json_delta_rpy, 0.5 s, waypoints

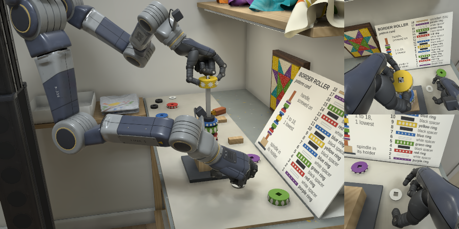R 536 -312 44, 12 45 -88, 97 -26 0, 39, tips 15 10 115, 15 83 116, 6 44 74, -10 40 66, -21 39 60. L 499 -190 279, 11 -43 -89, -97 -25 1, 33, tips 15 -14 112, 16 -79 111, 7 -45 63, -10 -43 56, -22 -42 51. Base. Camera 290 -1111 544, 10 93 -35, 99 -13 -5

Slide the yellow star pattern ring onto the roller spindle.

{"right": {"position": {"x": 0.2, "y": -0.1, "z": 0.3}, "rotation": {"roll": -0.1, "pitch": 0.0, "yaw": 0.0}, "thumb": {"thumb_x": -0.1, "thumb_y": 0.4, "thumb_z": -0.1}, "index": {"index_x": 0.0, "index_y": 0.0, "index_z": 0.3}, "middle": {"middle_x": 0.0, "middle_y": 0.0, "middle_z": -0.7}, "ring": {"ring_x": -0.1, "ring_y": 0.2, "ring_z": -0.1}, "little": {"little_x": 0.2, "little_y": -0.1, "little_z": 0.0}}, "left": {"position": {"x": 0.1, "y": 0.2, "z": -83.7}, "rotation": {"roll": -0.1, "pitch": 0.0, "yaw": 0.0}, "grip": 0.19, "thumb": {"thumb_x": 0.1, "thumb_y": -6.0, "thumb_z": -0.9}, "index": {"index_x": 0.7, "index_y": 5.6, "index_z": -1.2}, "middle": {"middle_x": 0.0, "middle_y": -0.1, "middle_z": 0.0}, "ring": {"ring_x": -0.2, "ring_y": -0.3, "ring_z": -0.3}, "little": {"little_x": 0.6, "little_y": 0.5, "little_z": 0.3}}, "base": {"forward": 0.0, "left": -0.1, "turn_left": 0.0}}
